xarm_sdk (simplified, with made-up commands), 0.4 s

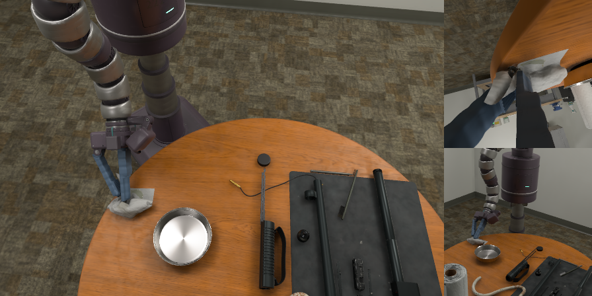R 464 -375 21, 67 -45 -59, 63 76 13, 2. Camera 908 -385 873, -40 33 -86, 62 79 1
arm.set_servo_cartesian([464.1, -374.9, 21.4, 167.5, 52.7, 130.3])
arm.set_gripper_position(14)

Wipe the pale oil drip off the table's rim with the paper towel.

arm.set_servo_cartesian([502.9, -379.8, 21.3, 168.2, 53.6, 132.3])
arm.set_gripper_position(1)
